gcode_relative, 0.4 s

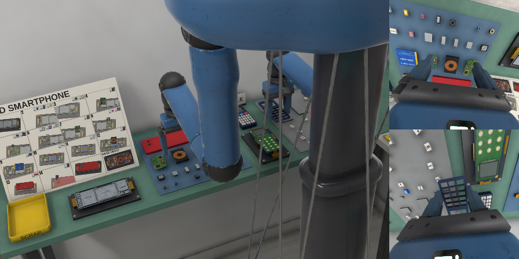R 425 -130 66, 0 0 -100, -1 100 0, 57. L 373 239 82, 0 0 -100, 0 100 0, 94. Base. Camera -842 538 1006, 79 -23 -57, -34 -94 -9

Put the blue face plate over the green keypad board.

T1 G91 G1 X-73.7 Y60.9 Z-4.7 A0.0 B0.0 C0.0 S46.8
